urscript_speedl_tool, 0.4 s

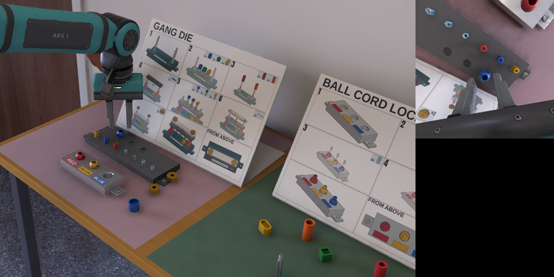R -182 781 1272, 0 100 0, -100 0 -8, 30. Camera 837, 2 54 84, 100 -3 0

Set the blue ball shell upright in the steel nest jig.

speedl(in_tool([0.000, 0.000, 0.015, 0.00, 0.00, 0.00]), a=5)
rq_move(185)
